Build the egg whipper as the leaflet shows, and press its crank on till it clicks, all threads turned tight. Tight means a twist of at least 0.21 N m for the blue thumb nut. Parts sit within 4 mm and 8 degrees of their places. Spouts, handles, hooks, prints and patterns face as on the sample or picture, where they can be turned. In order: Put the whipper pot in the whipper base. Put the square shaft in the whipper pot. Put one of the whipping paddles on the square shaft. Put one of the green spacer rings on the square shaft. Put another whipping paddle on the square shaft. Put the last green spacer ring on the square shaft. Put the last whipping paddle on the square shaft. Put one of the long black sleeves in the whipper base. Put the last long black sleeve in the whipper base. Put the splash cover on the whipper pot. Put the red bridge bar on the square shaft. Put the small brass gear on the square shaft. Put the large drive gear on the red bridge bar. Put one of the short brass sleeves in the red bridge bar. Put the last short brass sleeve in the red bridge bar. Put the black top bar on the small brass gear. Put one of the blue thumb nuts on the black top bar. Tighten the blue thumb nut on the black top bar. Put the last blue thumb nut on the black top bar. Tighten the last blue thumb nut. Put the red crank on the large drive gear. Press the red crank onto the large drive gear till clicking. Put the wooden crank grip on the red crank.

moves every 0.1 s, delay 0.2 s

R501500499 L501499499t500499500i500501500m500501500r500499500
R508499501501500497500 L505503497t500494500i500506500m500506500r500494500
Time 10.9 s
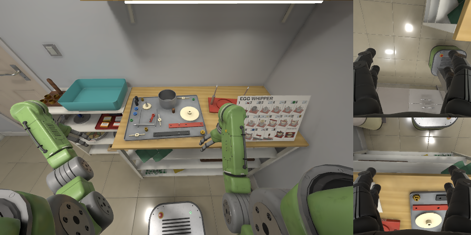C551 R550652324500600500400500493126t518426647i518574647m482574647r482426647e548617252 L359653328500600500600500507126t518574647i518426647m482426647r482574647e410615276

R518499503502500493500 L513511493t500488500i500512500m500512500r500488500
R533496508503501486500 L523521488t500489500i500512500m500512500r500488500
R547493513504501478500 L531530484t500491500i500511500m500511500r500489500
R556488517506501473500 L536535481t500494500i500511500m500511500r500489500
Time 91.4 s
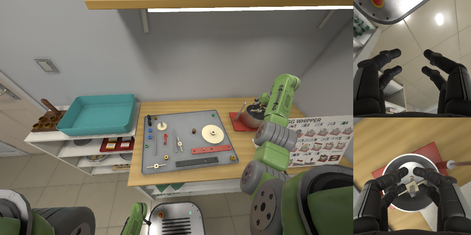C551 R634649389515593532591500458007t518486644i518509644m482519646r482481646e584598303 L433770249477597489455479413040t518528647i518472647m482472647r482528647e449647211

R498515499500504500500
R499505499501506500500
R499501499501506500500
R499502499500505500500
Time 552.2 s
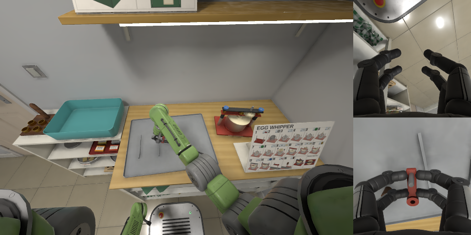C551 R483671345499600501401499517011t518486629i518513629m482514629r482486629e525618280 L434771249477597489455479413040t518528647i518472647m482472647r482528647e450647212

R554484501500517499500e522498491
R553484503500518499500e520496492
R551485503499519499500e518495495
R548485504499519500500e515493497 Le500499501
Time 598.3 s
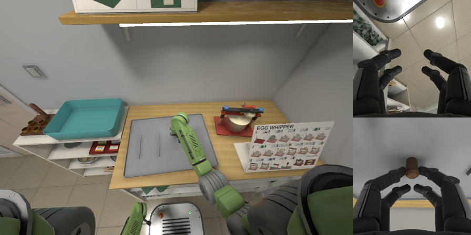C551 R500680365496593537401500488018t519483646i518517647m482510644r482489644e535635273 L434771249477597489455479413040t518528647i518472647m482472647r482528647e450647212

R501497499
R501525499
R501513499
R500481500
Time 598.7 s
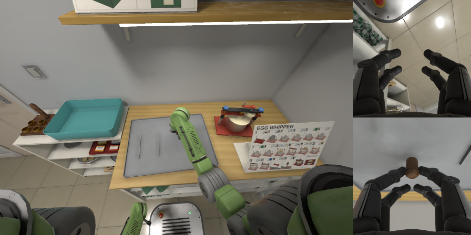C551 R500676365496593537401500488018t519483646i518517647m482510643r482489644e535634273 L434771249477597489455479413040t518528647i518472647m482472647r482528647e450647212

R500470500
R500479498e498498504 Le500500501
R500489498
hold
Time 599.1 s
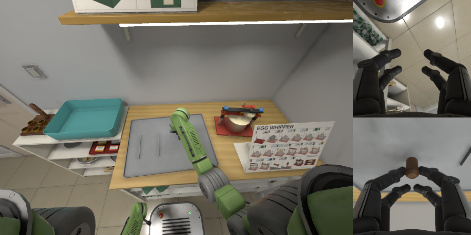C551 R500671365496593537401500488018t519483646i518517647m482510643r482489644e534633274 L434771249477597489455479413040t518528647i518472647m482472647r482528647e450647212

hold
R510495499500501500500
R521490497
R534483495500502500500
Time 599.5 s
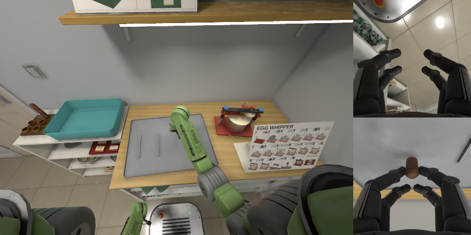C551 R500670365496593537401500488018t519483646i518517647m482510643r482489644e534633274 L434771249477597489455479413040t518528647i518472647m482472647r482528647e450647212

R543479494500503500500
R548476494500504500500
R550476495500504500500
R550476497499505500500
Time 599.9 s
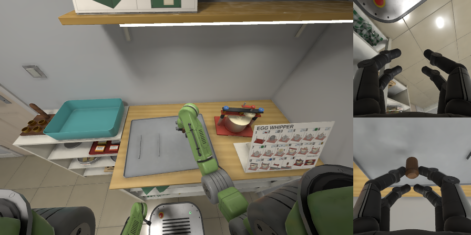C551 R515662363497593537400500491018t519483646i518517647m482510643r482489644e540632271 L434771249477597489455479413040t518528647i518472647m482472647r482528647e450647212

R550476498499506500500
R549475501499508499500
R549475503500509499500
R548474506500509499500
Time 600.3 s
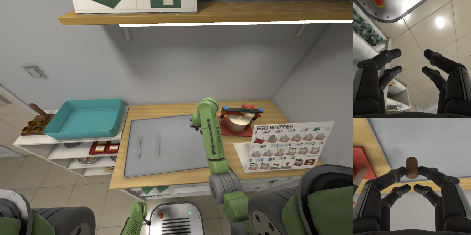C551 R536652363499593537400499498018t519483646i518517646m482510643r482489644e545629272 L434771249477597489455479413040t518528647i518472647m482472647r482528647e450647212

R548475508500510500500
R547474510500510500500e514486520
R546474513500510499500e515485522
R546474516500509499500e516483525
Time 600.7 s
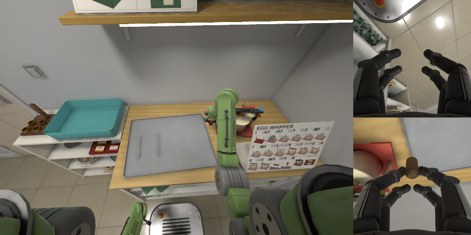C551 R556642366504593537401499512018t519483646i518517646m482510643r482489644e550623278 L434771249477597489455479413040t518528647i518472647m482472647r482528647e450647212

R545475518501508499500
R544475520501507499500
R543475521501507499500
R542475523501506499500
